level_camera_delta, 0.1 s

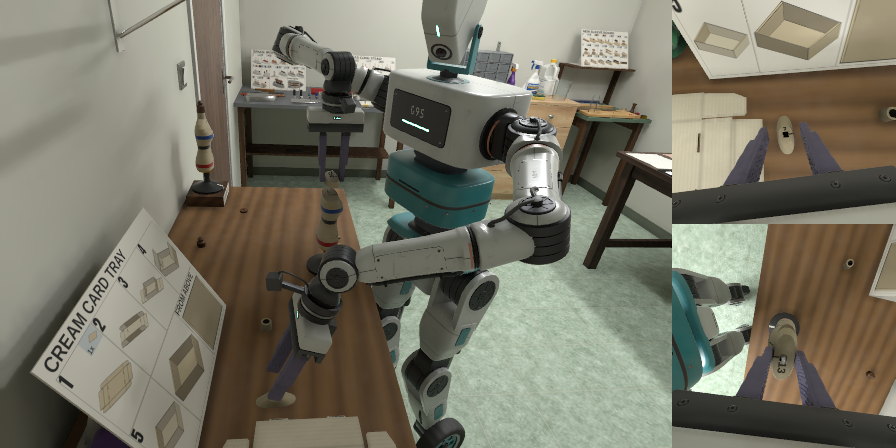R 15 393 959, 0 100 0, -99 0 -16, 37. L -69 611 515, -38 92 -7, -18 0 98, 50. Base. Camera 667, 3 48 88, 100 -7 0

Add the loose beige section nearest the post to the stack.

R500504500500500500490 L500503500 B500500500
